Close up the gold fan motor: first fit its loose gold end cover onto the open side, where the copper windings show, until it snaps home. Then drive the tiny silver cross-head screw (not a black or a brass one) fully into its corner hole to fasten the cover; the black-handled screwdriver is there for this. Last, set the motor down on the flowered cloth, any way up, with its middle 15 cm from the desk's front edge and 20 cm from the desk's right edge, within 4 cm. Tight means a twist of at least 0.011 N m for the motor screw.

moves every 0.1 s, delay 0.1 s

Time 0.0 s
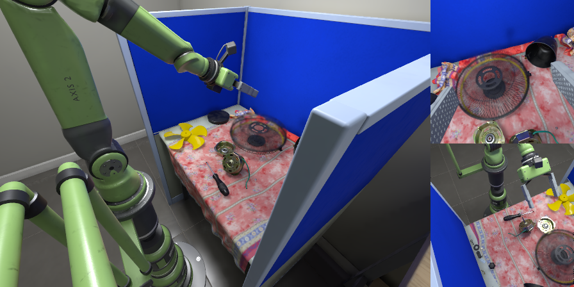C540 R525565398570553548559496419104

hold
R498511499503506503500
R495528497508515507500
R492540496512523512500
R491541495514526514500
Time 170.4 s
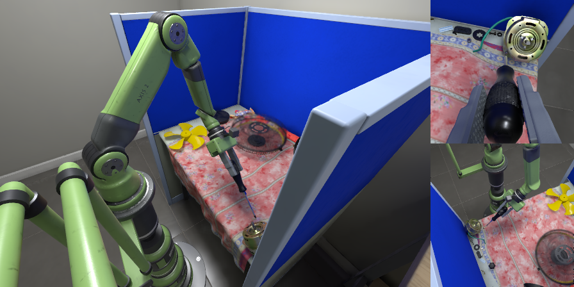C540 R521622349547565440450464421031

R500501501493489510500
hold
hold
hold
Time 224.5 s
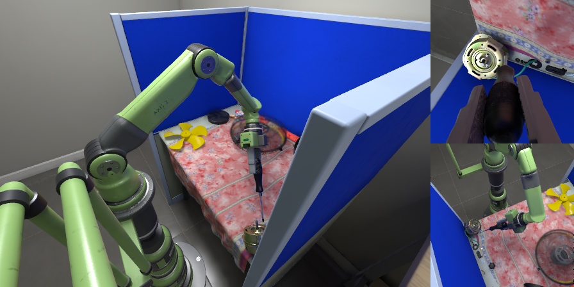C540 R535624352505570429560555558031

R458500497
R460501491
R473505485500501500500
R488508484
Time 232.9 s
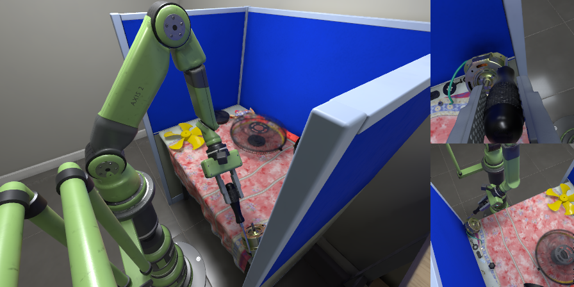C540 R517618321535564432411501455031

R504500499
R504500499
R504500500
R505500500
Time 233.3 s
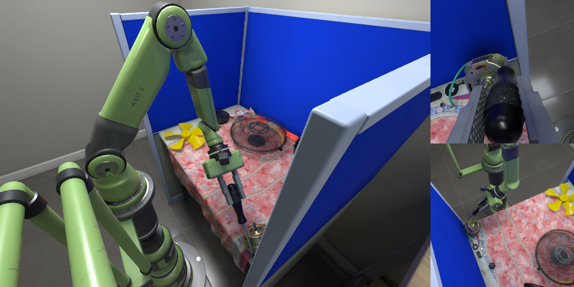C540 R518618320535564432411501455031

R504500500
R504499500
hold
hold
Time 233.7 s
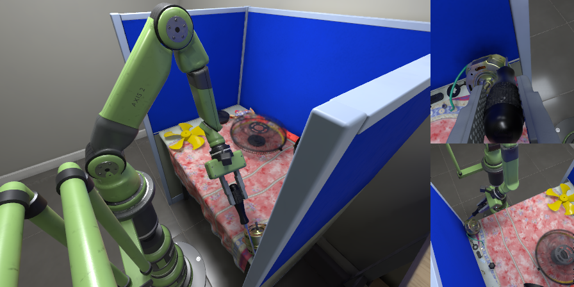C540 R520618320535564432411501455031

R500500500
hold
hold
R498500500
R496500501
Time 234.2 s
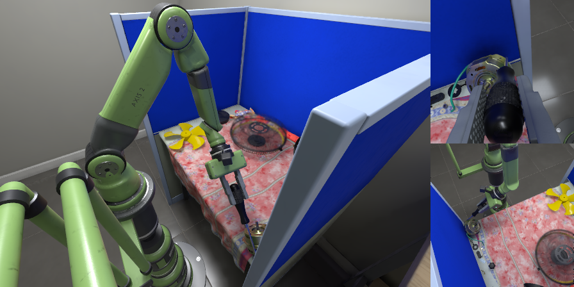C540 R520618320536564432411501455031

R494500501
R493500502
R492500502
R493500502
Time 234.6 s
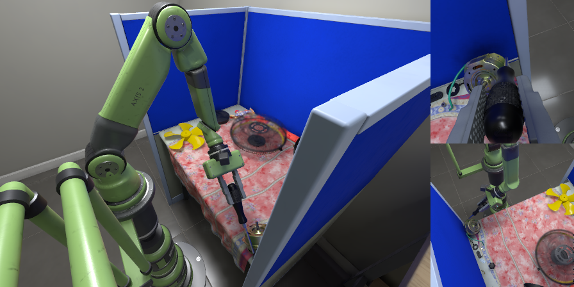C540 R518618320536564432411502454031

R493500502
R493500502
R491498502
R490497501
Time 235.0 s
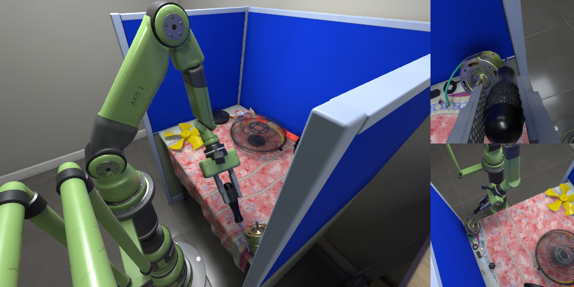C540 R515618321536564432411502454031

R489493504
R489489509
R488483518
R486481525
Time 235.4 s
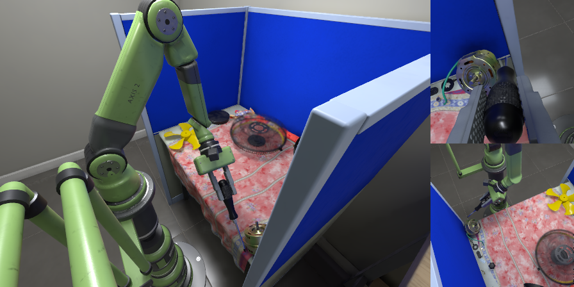C540 R511616323536564432411502454031

R489486521
hold
R499499501
hold
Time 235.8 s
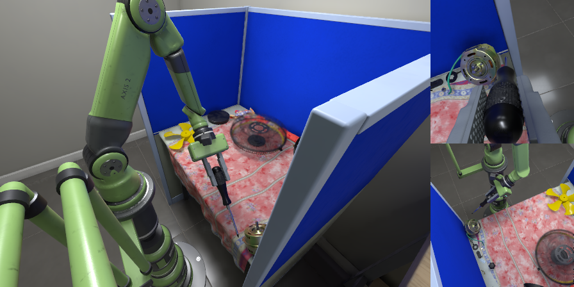C540 R507611330536564432411501454031

hold
hold
hold
R501499500
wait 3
R501501516
R503502534
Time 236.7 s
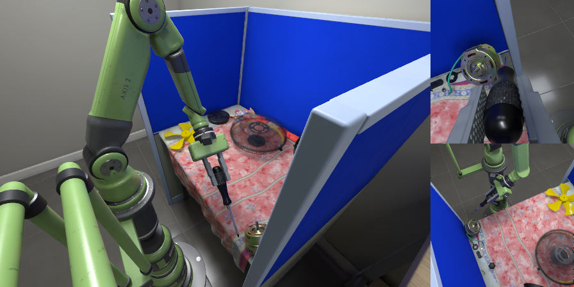C540 R507610330536564432411501454031

R509506548500497501500
R515511550500495501500
R521515551500493501500
R522518550500492501500
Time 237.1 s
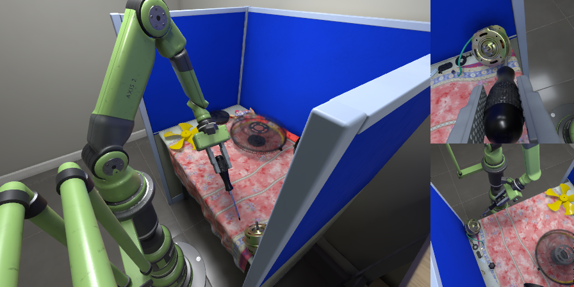C540 R510613346538564433412501452031

R522522545501493501500
R520527538501495500500
R518532529
R515533521
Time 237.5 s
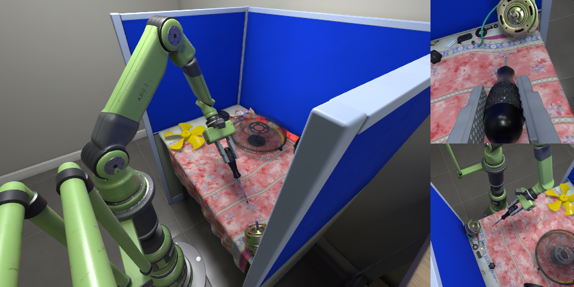C540 R518621364542564436417500445031

R509527512
R504520507
R499517506
R495517509
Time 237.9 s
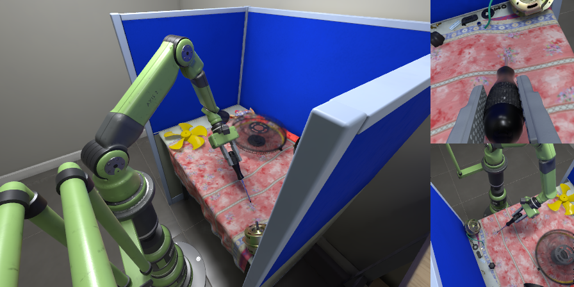C540 R522632370543564437417500444031

R492519512
R491522513
R492525512
R492526512
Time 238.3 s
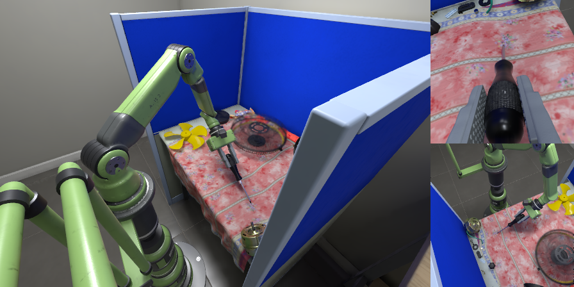C540 R520639374543564436417500444031

R493528511
R493529510
R495528507
R496525505
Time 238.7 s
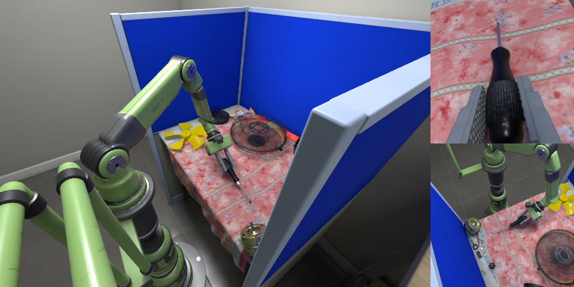C540 R517650378543564436417500444031

R498520503
R498515502
R499511502
R499507501501500501521
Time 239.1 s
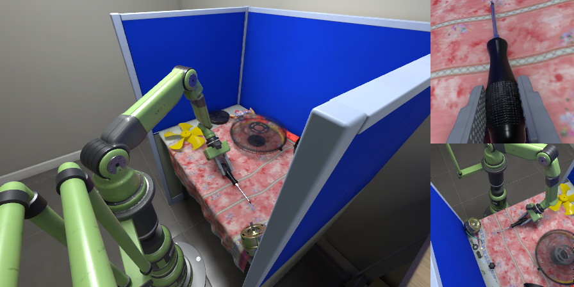C540 R516658380543564436417500444031

R500504501
hold
hold
R500499500500500500500
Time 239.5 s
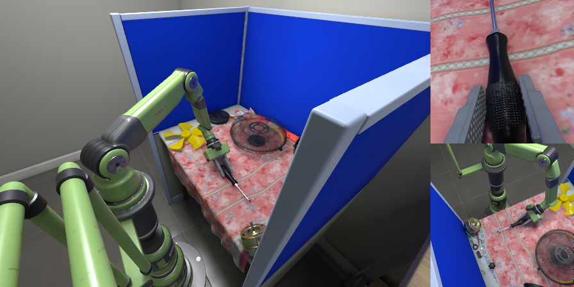C540 R516660380543564437417500444039

R500499500
hold
hold
hold
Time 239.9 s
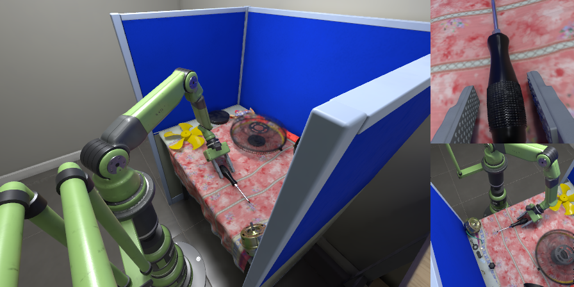C540 R516660380543564437417500444052

hold
R500487499500500500503
R501474496500500500514
R504468485
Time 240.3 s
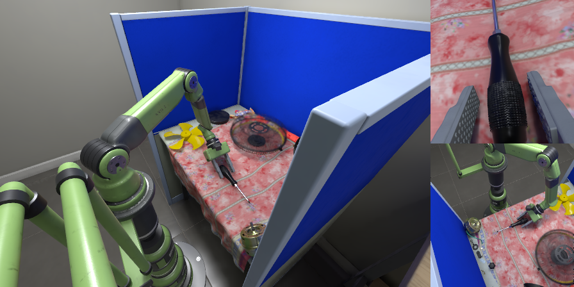C540 R516659380543564437417500444052

R508471471500500500523
R512475458
R514476451500500500522
R515477447
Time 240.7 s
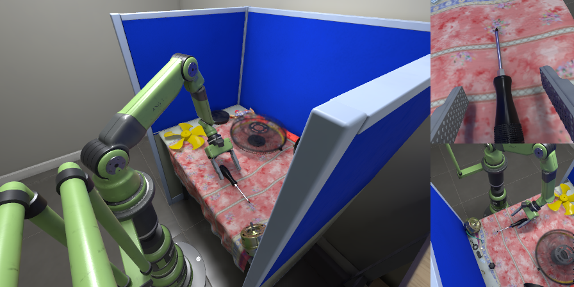C540 R519647370543565437417500444080

R515477446499500500517
R514481445500502500500
R513486445500504500500
R511495443501507501500
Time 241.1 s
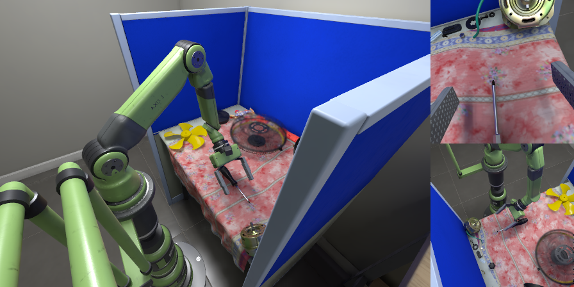C540 R524639349543565437417500444104

R509501443502508501500
R508506443503510501500
R507508447502509501500
R508513457501506501500
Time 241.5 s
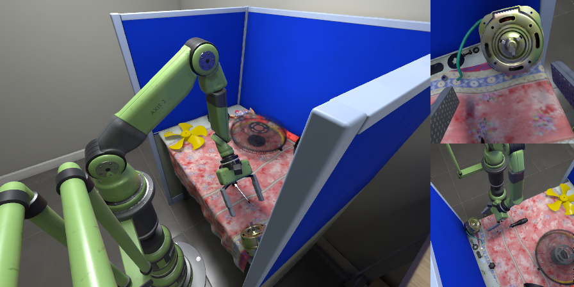C540 R528638327535568435412500453104

R508515471
R506511485
R503505494
hold
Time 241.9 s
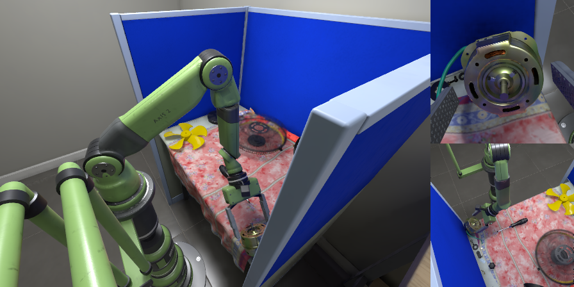C540 R531643314531569434409500458104

hold
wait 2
R501505497
R503509493
R504511490
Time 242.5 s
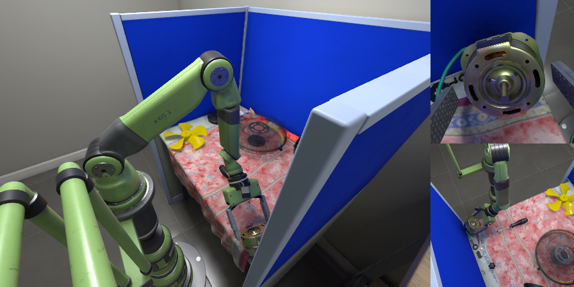C540 R532644314531568434409500458104

R504510491
R504510491
R504509492500499500500
R504507493
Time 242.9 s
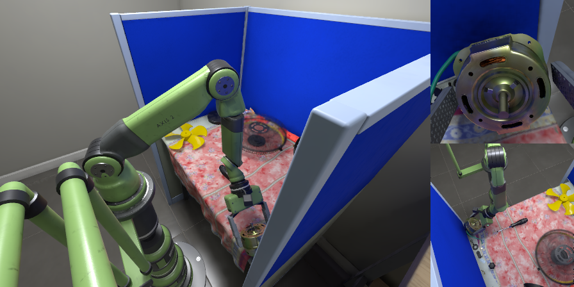C540 R533648310531568434409500458104

R502506494
hold
R501501499
hold
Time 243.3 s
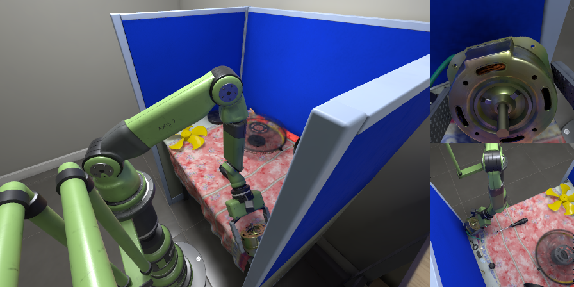C540 R534650307531568434410500457104

R500500500500500500460
R500500500500500500460
R500500500500500500460
R500500500500500500490
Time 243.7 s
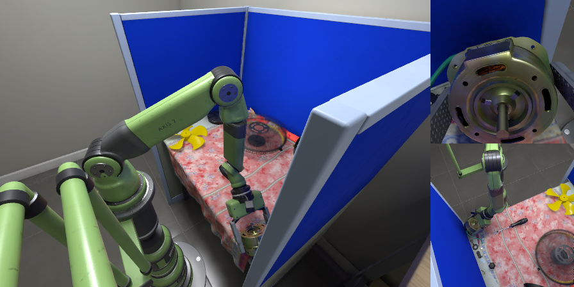C540 R534650307531568434410500457100

R500500500500500500490
R500500500500500500490
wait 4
R500498502
R499496504500498500500
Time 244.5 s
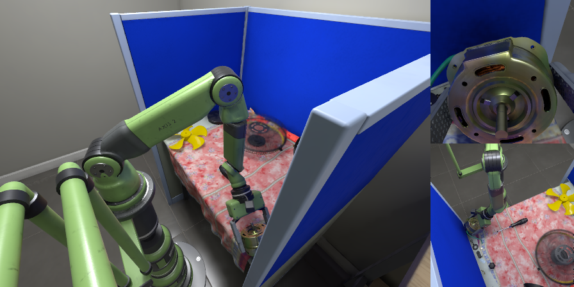C540 R534650307531568434410500457100

R501495505500493500500
R503493505500487499500
R506494505500483499500
R506496505499481499500
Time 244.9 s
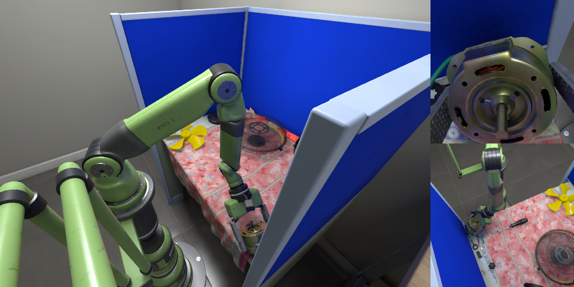C540 R535649309539569439416500446100

R507499504499481500500
R506500503499483500500
R506501501500487500500
R504502499500492500500
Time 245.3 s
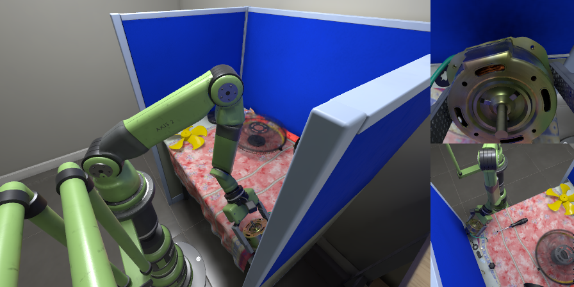C540 R538650311553569450431500427100

R502500498
R501498498499499499500
R501498498
R501498498
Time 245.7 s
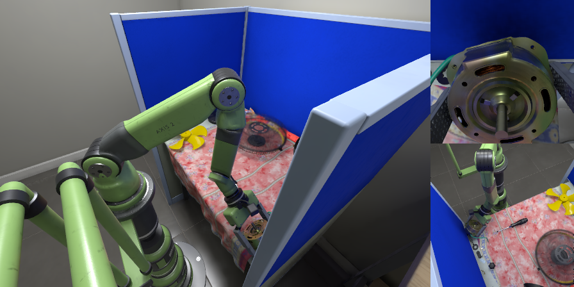C540 R539650310555569453435500424100

R501498499
hold
hold
R501498498
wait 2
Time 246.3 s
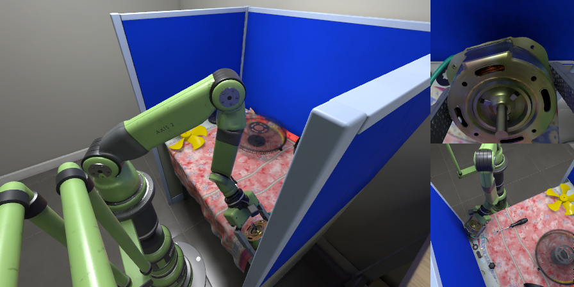C540 R539650310555569453435500424100

R501499498
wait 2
R500500499
R500502500499500500510
hold
R500500500
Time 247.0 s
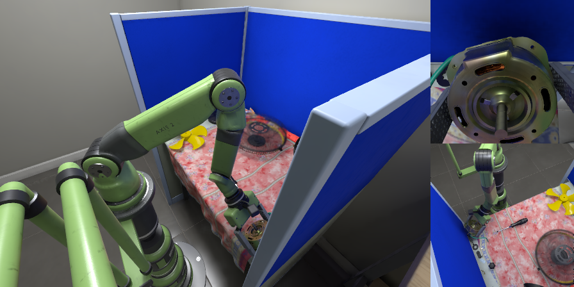C540 R539650310555569453435500424100

R497497502
R493493505500500500500
R490490508
R489487510
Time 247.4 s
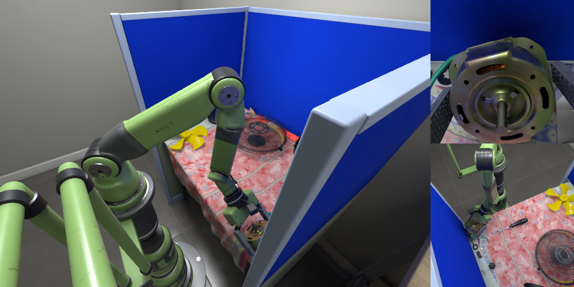C540 R538649310556569453435500424104

R485483512
R484480514
R488486510
hold
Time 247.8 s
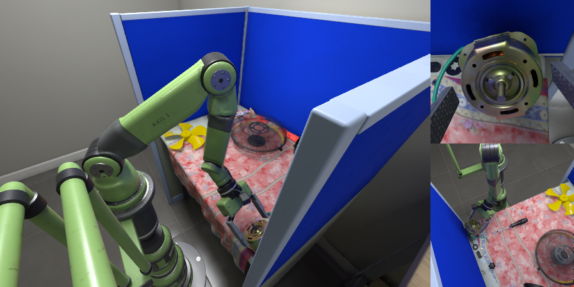C540 R533643315556569453435500424104

hold
hold
R495491515500501500483
R490483532500503500474
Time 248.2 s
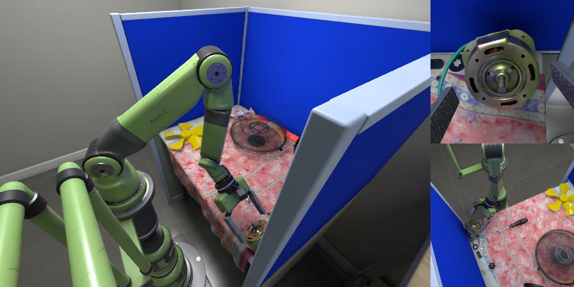C540 R531641316556569453435500424104

R487485548499505499500
R487496552498508499467
R487503555498510499500
R486504557499510499483
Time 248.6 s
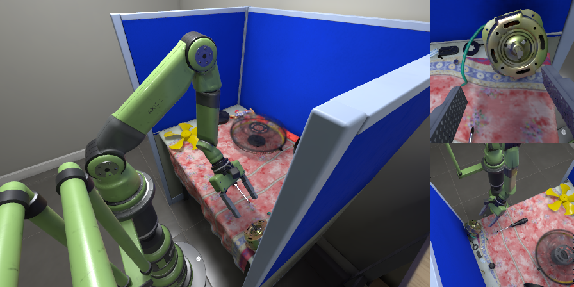C540 R526637334552567447429500429069

R486504557499510499500
R486504557499510499491
R486507554499509499500
R486510550499507499500
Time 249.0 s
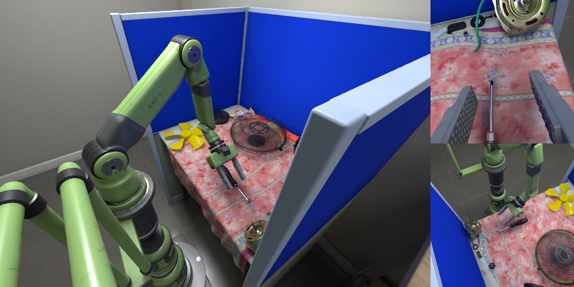C540 R521638354547565440421500438052

R488515547
R489517543500502500500
R490520541
R490519537
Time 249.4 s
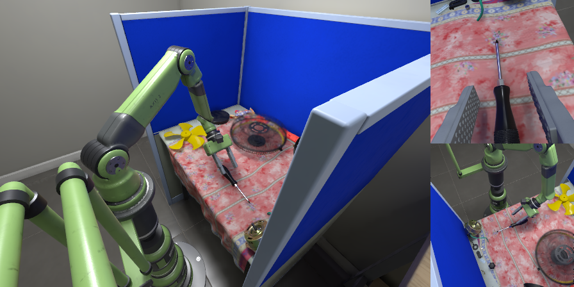C540 R516643373543564437418500443052

R493513524
R497505510
hold
hold
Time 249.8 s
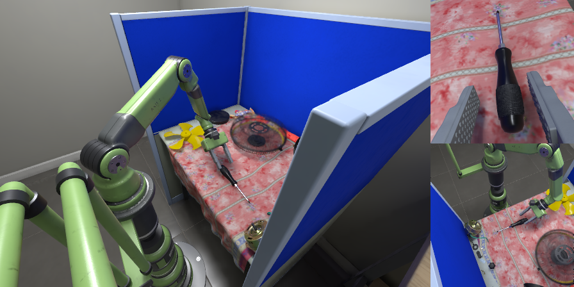C540 R513648383543564436417500444052

R503511496500501500500
R505522493500503500500
R505526492500503500500
R504522494
